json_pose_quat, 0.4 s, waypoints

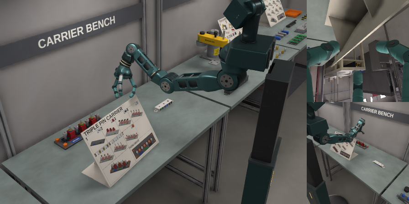R 621 49 304, -29 59 -75, -91 7 40, 68, tips 0 -43 152, 37 21 152, -37 21 152. Base. Camera -206 1325 1174, 39 -76 -52, -89 -45 -1
{"arm": {"position": [0.621, 0.049, 0.304], "rotation": [0.078, -0.591, 0.726, 0.342], "gripper": 0.068, "thumb": [0.000, -0.043, 0.152], "index": [0.037, 0.021, 0.152], "middle": [-0.037, 0.021, 0.152]}, "base": [0.000, 0.000, 0.000]}

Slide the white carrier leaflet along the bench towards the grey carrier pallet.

{"arm": {"position": [0.637, 0.033, 0.336], "rotation": [0.079, -0.593, 0.727, 0.338], "gripper": 0.075, "thumb": [0.000, -0.046, 0.152], "index": [0.040, 0.023, 0.152], "middle": [-0.040, 0.023, 0.152]}}
